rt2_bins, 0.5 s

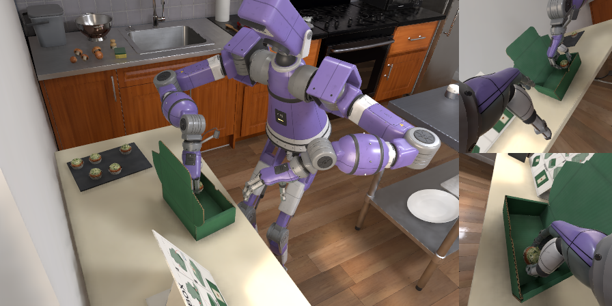R 449 -60 910, -15 -6 -99, 79 59 -15, 38, tips 15 18 124, 23 72 125, 6 71 125, -10 43 56. L 417 202 1017, 11 -13 -99, -66 73 -17, 96, tips 15 12 123, 21 -104 125, 4 -106 126, -13 -106 122. Base. Camera 1111 615 1772, -62 -50 -60, -66 75 5

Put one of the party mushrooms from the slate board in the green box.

0 128 128 106 128 128 128 193 128 128 128 128 128 128 128 128 128 128 128 128 128 128 128 128 128 128 0 128 128 128 128 128 128 128 128 128 128 128 128 128 128 128
